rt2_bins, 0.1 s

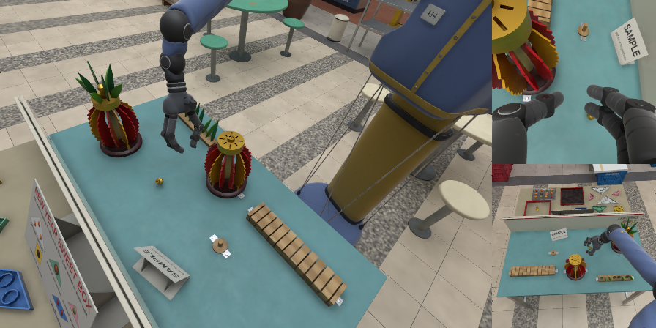R 925 -155 199, 4 49 -87, 95 26 18, 34, tips 0 -28 176, 15 29 178, -15 28 178. Base. Camera 1063 435 813, -37 -54 -76, -89 43 13

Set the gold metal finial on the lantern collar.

0 137 123 115 140 127 111 197 128 124 129 128 130 129 128 131 129 128 128 128
